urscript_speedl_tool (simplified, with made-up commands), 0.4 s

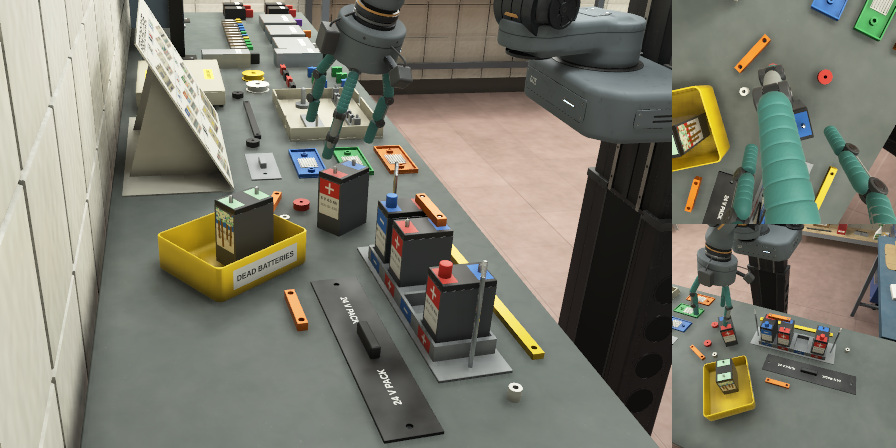R 17 410 1137, -23 95 21, 22 -16 96, 98. Camera 561, 2 45 90, 100 -4 0

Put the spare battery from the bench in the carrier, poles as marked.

speedl(in_tool([-0.012, -0.013, 0.065, 0.01, 0.01, -0.04]), a=5)
rq_move(59)
